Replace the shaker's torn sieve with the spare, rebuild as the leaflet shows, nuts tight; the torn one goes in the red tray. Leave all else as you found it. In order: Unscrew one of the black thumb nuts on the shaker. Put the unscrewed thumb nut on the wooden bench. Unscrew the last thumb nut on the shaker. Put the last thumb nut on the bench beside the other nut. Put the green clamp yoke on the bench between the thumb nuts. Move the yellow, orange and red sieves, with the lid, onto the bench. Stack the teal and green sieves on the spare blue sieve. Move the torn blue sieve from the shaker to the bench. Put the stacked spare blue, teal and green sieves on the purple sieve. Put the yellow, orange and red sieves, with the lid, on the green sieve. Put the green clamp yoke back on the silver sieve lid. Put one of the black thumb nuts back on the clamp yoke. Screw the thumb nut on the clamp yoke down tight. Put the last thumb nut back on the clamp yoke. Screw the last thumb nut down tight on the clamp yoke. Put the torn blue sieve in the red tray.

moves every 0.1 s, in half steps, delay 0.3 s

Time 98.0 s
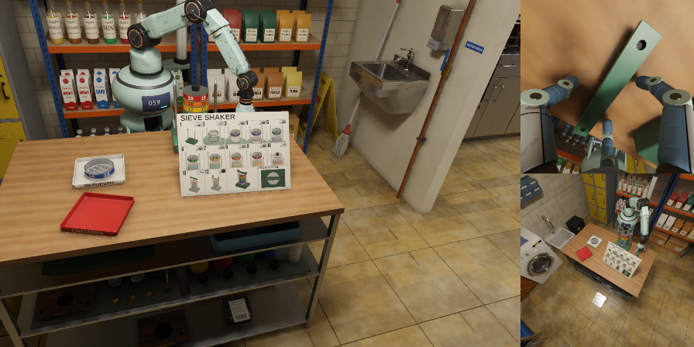C534 R499708639500600501413501450104t500441647i552530648m448531647e445583666

hold
hold
hold
hold
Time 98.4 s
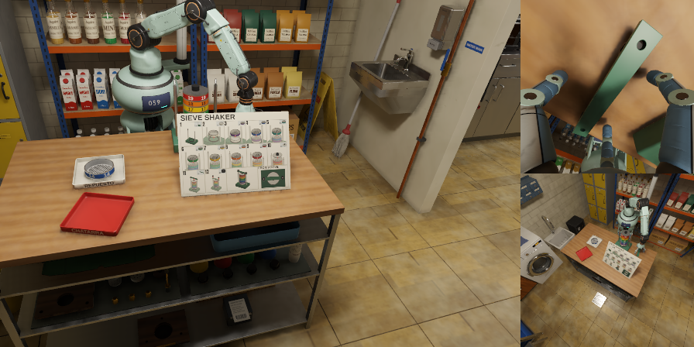C534 R499708639500600501413501450124t500430647i561535647m440535646e445583666

R500486500
R499466499
R490452502500492500500
R481442507500482500500
R471430509500470500500
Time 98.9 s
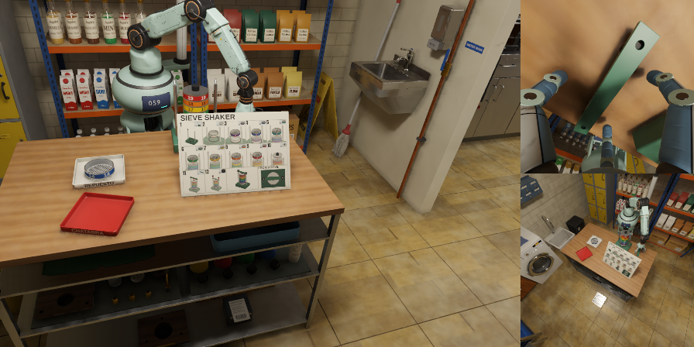C534 R499705639500600501413501450124t500430647i561535647m440535646e444582666

R464420510500458500500
R461412511500448500500
R460408512500440500500
R458410514501434501500
